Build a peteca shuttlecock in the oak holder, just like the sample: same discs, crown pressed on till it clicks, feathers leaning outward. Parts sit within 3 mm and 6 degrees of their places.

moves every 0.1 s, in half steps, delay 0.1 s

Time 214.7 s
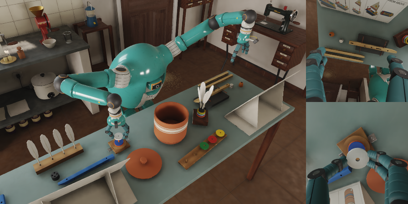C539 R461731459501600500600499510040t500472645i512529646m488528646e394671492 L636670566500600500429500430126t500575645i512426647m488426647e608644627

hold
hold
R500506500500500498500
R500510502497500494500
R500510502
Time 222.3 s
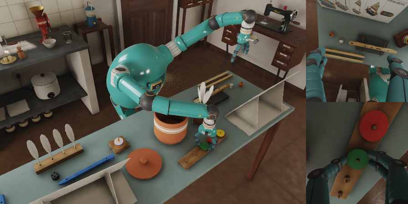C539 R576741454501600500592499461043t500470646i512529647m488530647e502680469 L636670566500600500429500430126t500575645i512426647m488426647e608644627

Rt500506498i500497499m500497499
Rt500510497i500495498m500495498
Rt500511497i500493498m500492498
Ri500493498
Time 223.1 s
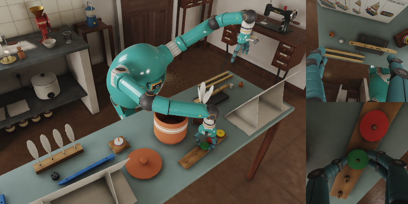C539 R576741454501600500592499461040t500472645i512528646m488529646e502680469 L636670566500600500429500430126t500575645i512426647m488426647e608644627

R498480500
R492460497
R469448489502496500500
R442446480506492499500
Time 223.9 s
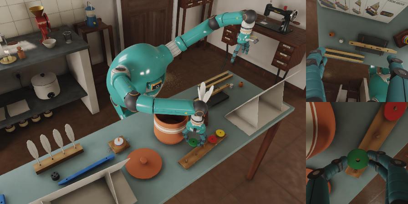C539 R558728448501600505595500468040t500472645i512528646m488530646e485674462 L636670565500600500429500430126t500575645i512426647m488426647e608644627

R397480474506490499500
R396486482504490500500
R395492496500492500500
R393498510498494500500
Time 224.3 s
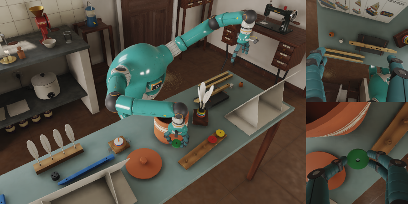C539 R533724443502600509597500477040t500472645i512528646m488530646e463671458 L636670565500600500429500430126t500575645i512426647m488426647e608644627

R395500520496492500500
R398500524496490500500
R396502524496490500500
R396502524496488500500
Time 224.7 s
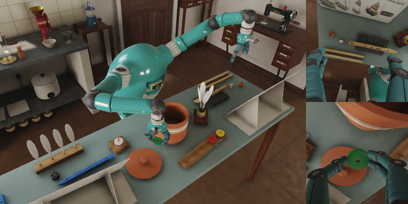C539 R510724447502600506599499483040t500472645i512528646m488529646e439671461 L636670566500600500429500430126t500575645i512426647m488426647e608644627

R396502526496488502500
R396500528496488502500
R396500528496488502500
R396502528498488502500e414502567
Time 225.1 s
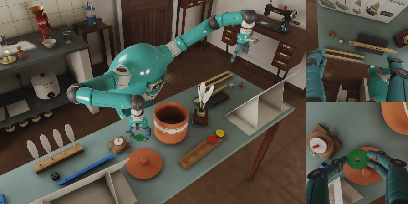C539 R490724452502600503600499491040t500472645i512528646m488529646e417669471 L636670565500600500429500430126t500575645i512426647m488426647e608644627

R398508528498488502500
R404516525498488502500
R426526519498490502500
R453532513498494502500
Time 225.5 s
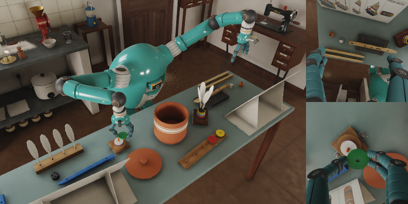C539 R466727459501600500600499501040t500472645i512528646m488529646e398670487 L636670566500600500429500430126t500575645i512426647m488426647e608644627

R476524506
hold
hold
hold
R500504500502500498500
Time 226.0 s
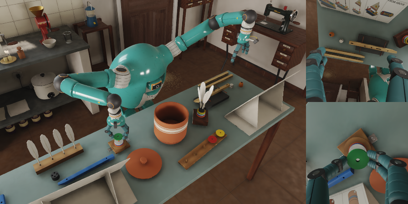C539 R461731460500600500600500503040t500472645i512528646m488529646e394670493 L636670566500600500429500430126t500575645i512426647m488426647e608644627

R500510500502500496500
R500510500
R500508500
R500508500
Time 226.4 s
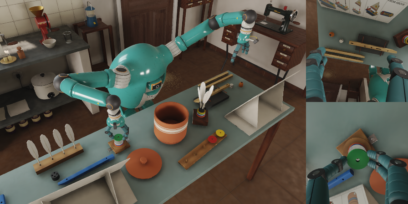C539 R461732460502600501600498503040t500472645i512528646m488529646e394670494 L636670566500600500429500430126t500575645i512426647m488426647e608644627

R500508500
R500508500
R500508500
hold
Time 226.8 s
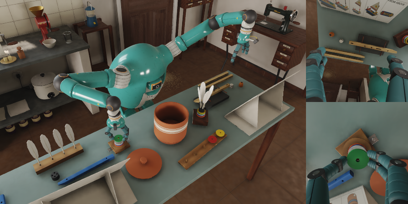C539 R461734460502600500600498503040t500472645i512528646m488529646e394670494 L636670566500600500429500430126t500575645i512426647m488426647e608644627

hold
R500500500
hold
R500502500
R500510500
R500518500t500509498i500492498
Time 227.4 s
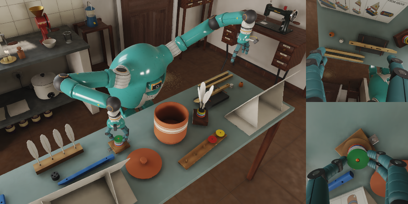C539 R461735460502600500600498503040t500472645i512528646m488529646e394670494 L636670566500600500429500430126t500575645i512426647m488426647e608644627

R500518500500498500500
R500512500
R500506500
hold
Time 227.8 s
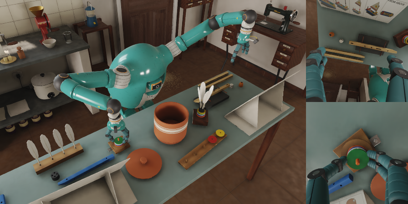C539 R461739460502600500600498504040t500471645i512528646m488529646e394670493 L636670565500600500429500430126t500575645i512426647m488426647e608644627

hold
Rt500507499i500494499m500494499
Rt500502500i500498500m500498500
Rt500499500i500501500m500501500
Rt500498500i500502500m500502500
Rt500497500i500504500m500504500
Rt500497500
Rm500502500
Rt500498500i500502500
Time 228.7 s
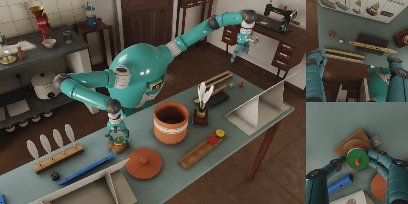C539 R461739460502600500600498504049t500467646i512532646m488533646e394670493 L636670566500600500429500430126t500575645i512426647m488426647e608644627

hold
hold
Rt500499500
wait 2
R500476500t500496500i500504500m500504500
R500452500
R502440498e500508498
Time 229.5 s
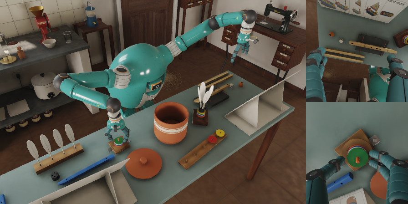C539 R461737460502600501600498504052t500465645i512534646m488534646e394670494 L636670565500600500429500430126t500575645i512426647m488426647e608644627

R507442493
R520452480
R533462467500502502500
R539468462
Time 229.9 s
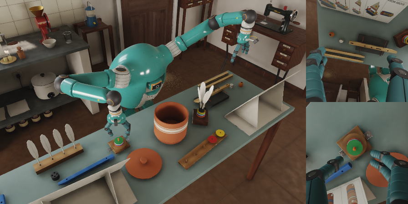C539 R464723457502600500600498504058t500462645i512537646m488537646e395670491 L636670566500600500429500430126t500575645i512426647m488426647e608644627

R535472464498500502500
R520484480
R507494493500500502500
hold
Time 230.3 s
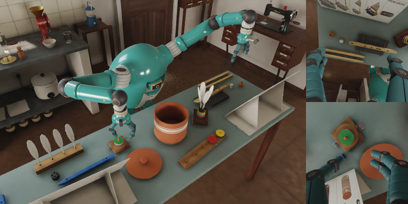C539 R470718451501600500600499503058t500462645i512537646m488537646e403669483 L636670565500600500429500430126t500575645i512426647m488426647e608644627

hold
B500500501
B503496511
B508490528
B512484545
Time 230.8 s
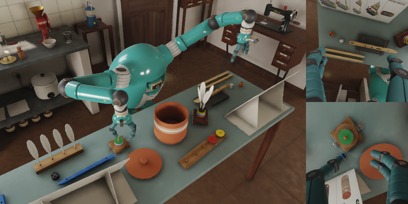C539 R471718451500600500600500504058t500462645i512537646m488537646e404669481 L636670567500600500430500429126t500575645i512426647m488426647e608644628

B514482551
R500502498 B513483546
B509488532
hold
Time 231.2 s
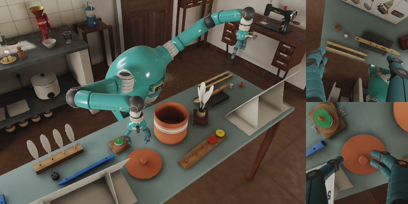C539 R490719440500600500598500518058t500462645i512537646m488537646e420669462 L637670578500600500440500420126t500575645i512426647m488426647e601644635

hold
hold
hold
hold
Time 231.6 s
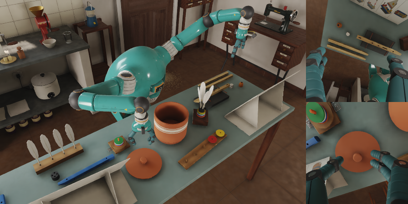C539 R494718440500600500598500520058t500462645i512537646m488537646e422669459 L637670581500600500442500419126t500575645i512426647m488426647e600644636

hold
hold
R502498500
R518486498500496500500
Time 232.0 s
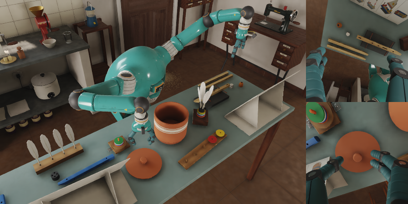C539 R494719439500600500598500520058t500462645i512537646m488537646e422669459 L638670581500600500442500419126t500575645i512426647m488426647e600644636

R538478498502490500500
R564486496504484502500
R588502493504478502500
R598514495502474500500
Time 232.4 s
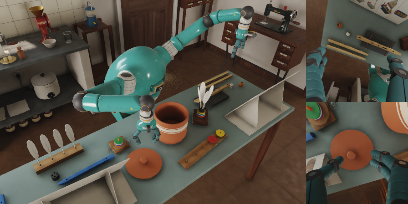C539 R502715439500600502596500527058t500462645i512537646m488537646e430669454 L637670581500600500442500419126t500575645i512426647m488426647e600644636

R600516498502472500500
R601516504504468500500
R601516510502464498500
R598516517502460498500e593502485
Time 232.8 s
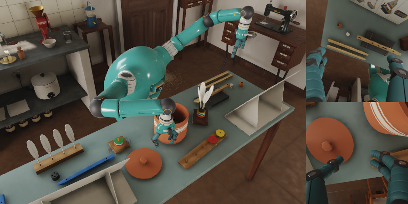C539 R523718439498600504588500547058t500462645i512537646m488537646e451670446 L637670581500600500442500419126t500575645i512426647m488426647e600644636

R596514521502454498500
R595512529500450496500
R592514535500448496500
R590512541500442496500
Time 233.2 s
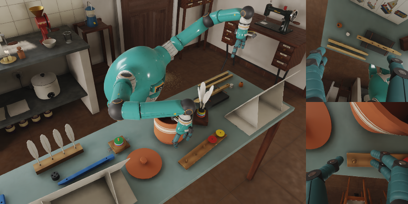C539 R542721442498600505571498571058t500462645i512537646m488537646e471671444 L637670581500600500442500419126t500575645i512426647m488426647e600644636

R589510548498438496500
R587508550498438496500e586502520
R587508552500438496500
R585508552500438496500
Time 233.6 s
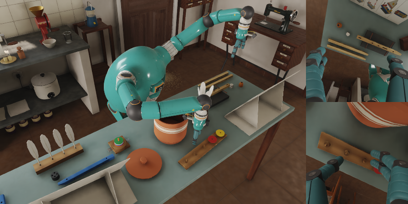C539 R564724453499600503528498596058t500462645i512537646m488537646e491673446 L638670581500600500442500419126t500575645i512426647m488426647e600644636

R585506552498438498500
R585506550498438498500
R587504552498438498500
R585506550498440498500
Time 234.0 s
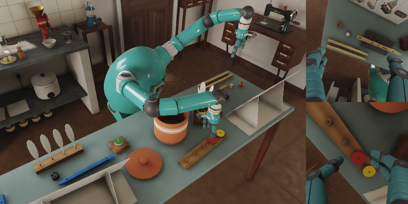C539 R583725464499600501481498598058t500462645i512537646m488537646e510675454 L637670581500600500442500419126t500575645i512426647m488426647e600644636

R579510549500442498500e574504561
R560522536500456498500
R536532523500474498500
R515526509500488498500
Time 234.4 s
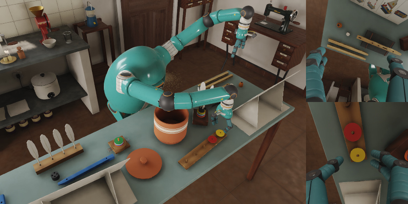C539 R599726474499600501446499584058t500462645i512537646m488537646e526677467 L638670581500600500442500419126t500575645i512426647m488426647e600643637

R506508501
hold
hold
hold
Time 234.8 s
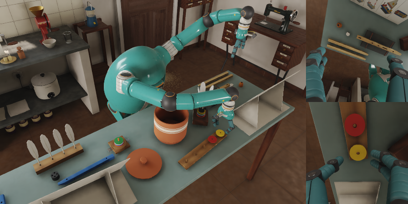C539 R602731475500600500439500579058t500462645i512537646m488537646e528679468 L637670581500600500442500419126t500575645i512426647m488426647e600644637

R500514502
R501528506
R501534506
R500532504
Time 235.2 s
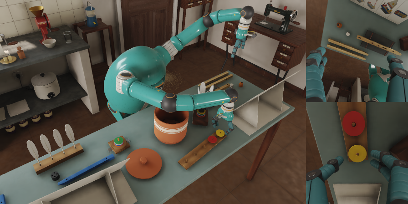C539 R602735476500600500439500579058t500462645i512537646m488537646e528681468 L637670581500600500442500419126t500575645i512426647m488426647e600644637

R500530502t500504500i500497500m500497500
R500528502t500502500i500498500m500498500
R500518500t500504500i500497500m500497500
Rt500501500i500499500m500499500
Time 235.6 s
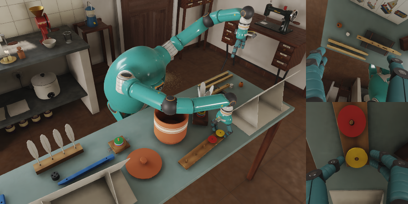C539 R602741477500600500439500579054t500464646i512535646m488535646e528684467 L637670581500600500442500419126t500575645i512426647m488426647e600644637

Rt500499500
Rt500504500i500496500m500496500
Rt500505500i500495500m500495500
Ri500495500m500495500
Rt500505500i500495500m500495500
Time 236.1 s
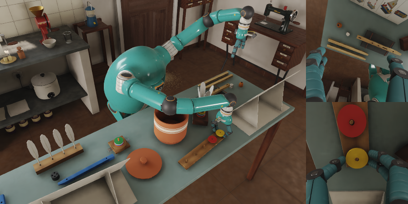C539 R602741476500600500439500579046t500468646i512531647m488531647e528685467 L638670581500600500442500419126t500575645i512426647m488426647e600644637

Rt500502500i500495500m500495500
Rt500500499i500495500m500495500
Rt500504499i500498500m500498500
Rt500509498i500497499m500497499
Rt500513497i500495498m500495498
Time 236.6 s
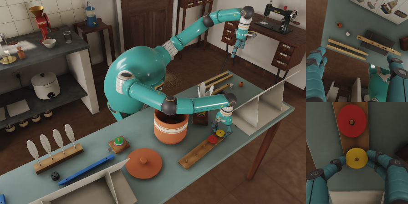C539 R602741476500600500439500579042t500468646i512527647m488528647e528685467 L637670581500600500442500419126t500575645i512426647m488426647e600644637

Ri500494498m500494498
Ri500492498m500492498
Rt500510498
hold
R500496500
R500482500
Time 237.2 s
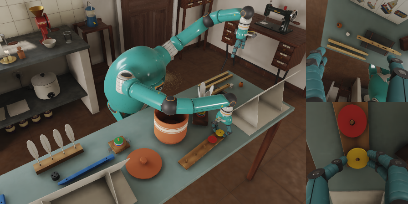C539 R602741476500600500439500579040t500472645i512528646m488528646e528685467 L638670581500600500442500419126t500575645i512426647m488426647e600644637

R500466500
R502452496
R503446488
R505444471498500502500
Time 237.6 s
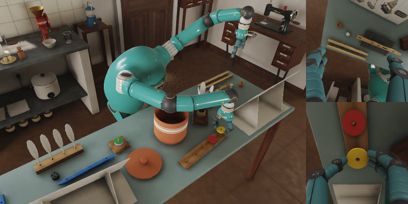C539 R602733476500600500439500579040t500472645i512528646m488528646e528682468 L637670581500600500442500419126t500575645i512426647m488426647e600644637

R508446455
R511442447
R511440443
R509446451500500500500
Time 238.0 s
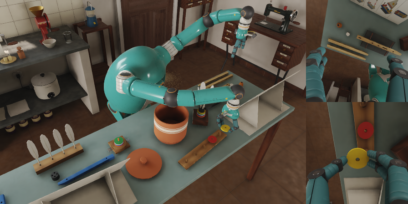C539 R604720466500600500439500579040t500472645i512528646m488528646e530676472 L638670581500600500442500419126t500575645i512426647m488426647e600644637

R506460463
R504480480
hold
R500500498
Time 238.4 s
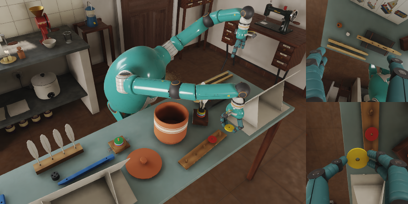C539 R605713459500600500439500579040t500472645i512528646m488528646e536672482 L638670581500600500442500419126t500575645i512426647m488426647e600643637

hold
hold
B500500499
B498498492
B495495480
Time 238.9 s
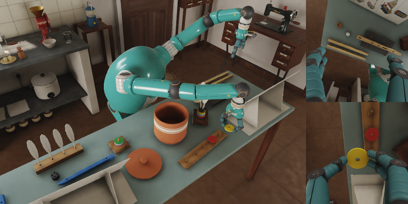C539 R605713459500600499439500579040t500472645i512528646m488528646e536672481 L637670581500600500442500419126t500575645i512426647m488426647e600644636

B491492466
B487490453
B484487443
B482485435
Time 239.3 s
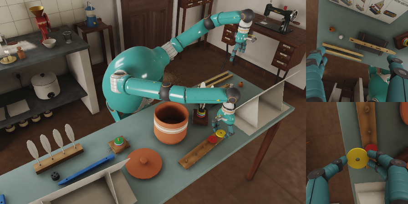C539 R592713450500600499445500584040t500472645i512528646m488528646e521672477 L634670569500600500436500423126t500575645i512426647m488426647e600644625

B481484429
B480484426
B480484428
B481485432
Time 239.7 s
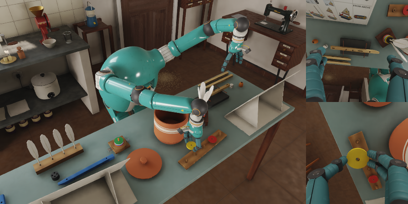C539 R553713431500600500463500593040t500472645i512528646m488528646e488672471 L617670539500600500422500438126t500575645i512426647m488426647e595643599

B484487439
B486489448
B489491460
B493493473
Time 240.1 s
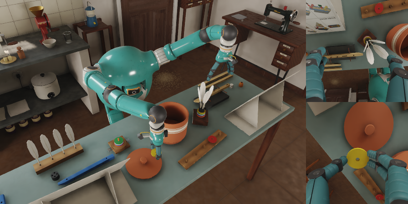C539 R507713419500600500484500599040t500472645i512528646m488528646e457672472 L593670511500600500410500456126t500575645i512426647m488426647e587643578

B497497487
hold
hold
hold
